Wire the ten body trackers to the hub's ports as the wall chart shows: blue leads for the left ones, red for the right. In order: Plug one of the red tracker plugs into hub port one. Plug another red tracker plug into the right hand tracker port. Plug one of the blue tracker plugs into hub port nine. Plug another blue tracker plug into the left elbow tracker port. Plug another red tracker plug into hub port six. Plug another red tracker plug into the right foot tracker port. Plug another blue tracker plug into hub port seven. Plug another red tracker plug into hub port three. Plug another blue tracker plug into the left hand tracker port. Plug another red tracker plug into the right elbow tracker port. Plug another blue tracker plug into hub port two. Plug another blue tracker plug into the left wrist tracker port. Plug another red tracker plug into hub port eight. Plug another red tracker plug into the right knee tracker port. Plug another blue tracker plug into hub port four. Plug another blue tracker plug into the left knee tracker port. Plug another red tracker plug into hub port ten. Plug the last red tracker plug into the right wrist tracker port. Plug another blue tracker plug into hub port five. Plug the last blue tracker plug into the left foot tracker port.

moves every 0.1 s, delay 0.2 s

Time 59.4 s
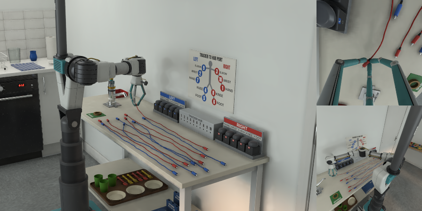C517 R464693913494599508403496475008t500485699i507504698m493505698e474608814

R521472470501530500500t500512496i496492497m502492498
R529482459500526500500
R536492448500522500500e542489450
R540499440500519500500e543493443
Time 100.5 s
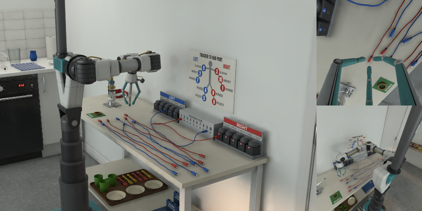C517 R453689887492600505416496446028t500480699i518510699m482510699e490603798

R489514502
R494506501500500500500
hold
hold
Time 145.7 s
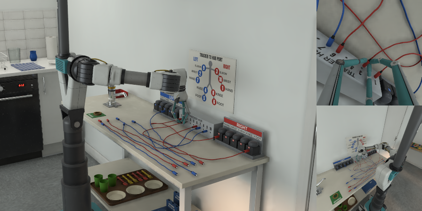C517 R537697829507599512432496574007t500487698i506505697m493504697e514613731

R504498503504496494500t501533485i478476485m517480489
R505498504504496493500t501535483i474474483m520478487
R505497505504496494500t501534484i473473481m522476486
R505497505504496494500t501533485m521476486
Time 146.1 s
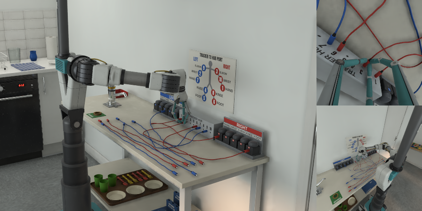C517 R538698829511598515429497571006t500487698i506505697m494504697e514614728

R506497506504496495500t501533485i473472481m520477486
R507497506503496495500
R507496506t501534484i474472481m518477487
R506496506
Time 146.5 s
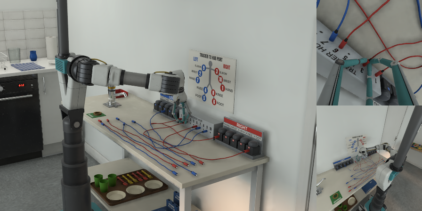C517 R539698830516597520426498568005t500486698i506504697m495504697e513615726

hold
Rt500532486i466479480m531481481
hold
hold
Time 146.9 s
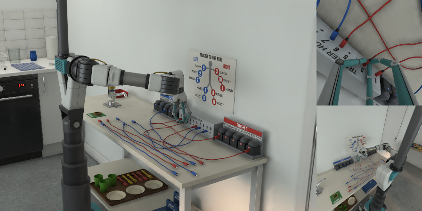C517 R539698830516597520426499567006t500487698i506505697m495504697e513615726

hold
R500497503
R496497500t500523491i474482486m523484487
R494497499t500508497i491494496m508494496
R493497498t500499500i501500500m500501500
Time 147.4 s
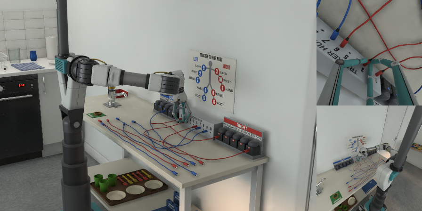C517 R539697830516597520426499567005t500488697i505506697m496506696e513615726

R492497498t500499500i502501500m499501500
R493497498501500500500t500499500i503501500m499501500
R494496498i502501500m499501500
R495493498
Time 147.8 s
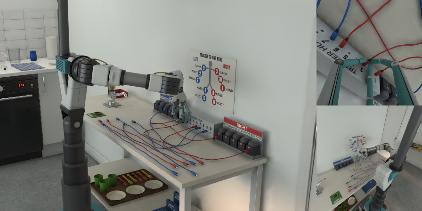C517 R538697830517596521426499567009t500485698i506507697m495506697e513615724

R493483497t500501499e500491492
R489472496500499500500t500499499i502501500m498501500e501484493
R481465497499494500500t500496501i507503501m492503501
R471465501498488501500i508503502m491503502
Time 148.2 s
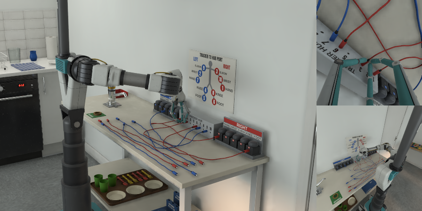C517 R537694829517596522426498567011t500485697i508508697m494507697e513613722

R460473508498479502500t500497502i507502502m492502502
R451483516497471503500t500498501m495501501
R443492522496465503500
R440496525495461503500i501500500
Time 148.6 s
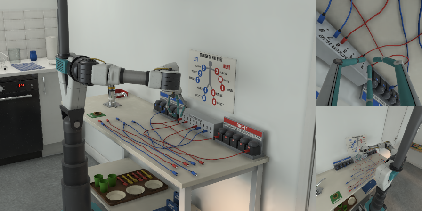C517 R527684829513597522417498555026t500480699i516511699m484510699e514608722

R438498526495460503500
R437498527494459502500e501495540
R436498527494459502500e500493543
R436498528494459501500
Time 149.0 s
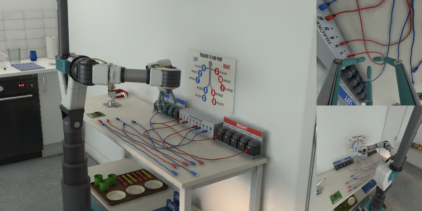C517 R507683837501598520401498516028t500480699i517511699m483510699e514607733

R436499528494459500500
R437499527495460500500
R440504526495463499500
R444511523496469499500
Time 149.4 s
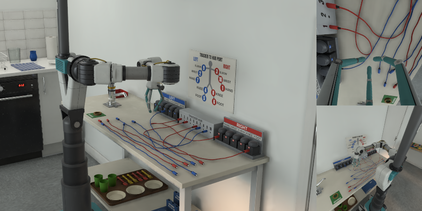C517 R487683845493599512405496470028t500480699i517511699m482510699e513605750

R453522519497478499500
R462530515499487500500e490515529
R473529511500494500500
R481524507
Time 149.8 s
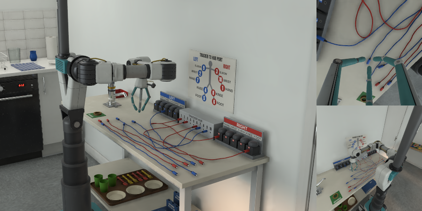C517 R471686851491600505418495443028t500480699i517511699m482510699e510607762

R489514504
R494507502
hold
hold
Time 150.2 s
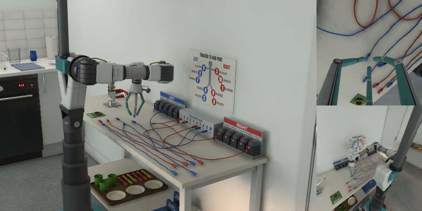C517 R464695854491600504421495438028t500480699i517511699m482510699e508611768

hold
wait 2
R499504500
R499509501
R499516501
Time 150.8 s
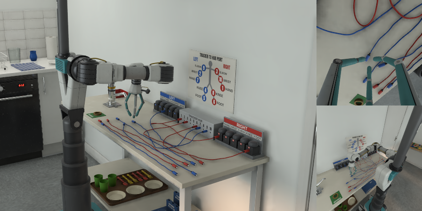C517 R464696854491600504421495438028t500480699i517511699m482510699e508611768

R499520502500499500500
R499521502
R499518501
R499514500
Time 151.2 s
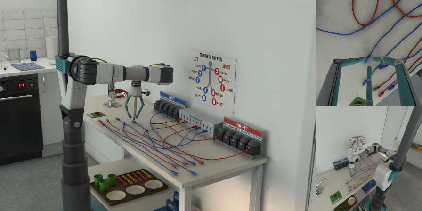C517 R464700854491600504421495438028t500480699i517511699m482510699e507614768

R499509501t500502500i498498500m501499500
R499507501t500504500i496497500m503498500
R499506500t500504500
R499505500t500504500i496497500m503498500
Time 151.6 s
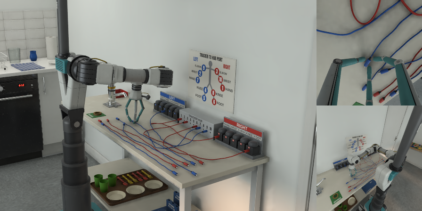C517 R464705854491599504422495438026t500481699i517510699m483510699e507617769

R498506500t500504500m503498500
Ri497497501m503498501
Rt500504501i497498501m499500501
Rt500498501i497497501
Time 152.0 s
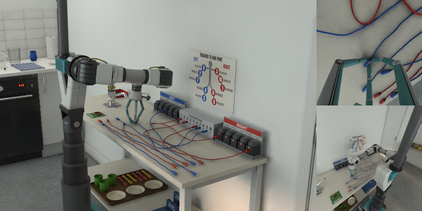C517 R464706855491600504422496438017t500485699i512508699m486508699e506617769

Rt500501499i499498499m504497498
Rt500506498i493495497m512493496
Rt500513496i487492495m517490494
R497503499t500513496i485490494m514491494
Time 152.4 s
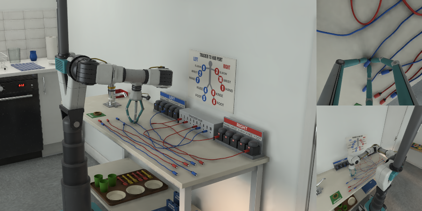C517 R464706855491600504422496438015t500485699i510507699m487507699e506617769

R497501499t500513496i487490494m509491496
R497497499m507491496
R497493499499501501500i489489494m506491496
R500486500500504500500
